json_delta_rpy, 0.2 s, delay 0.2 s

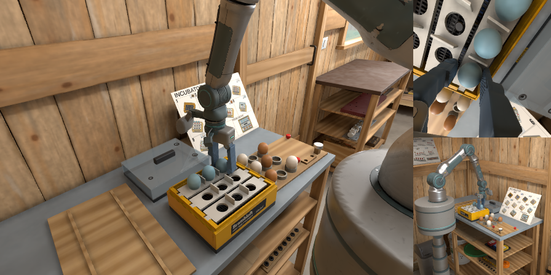R 501 189 940, 0 0 -100, 85 53 0, 49. Base. Camera -115 449 1420, 82 -30 -49, -37 -93 -5

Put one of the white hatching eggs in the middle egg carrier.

{"arm": {"position": {"x": 0.1, "y": 0.0, "z": 1.2}}}
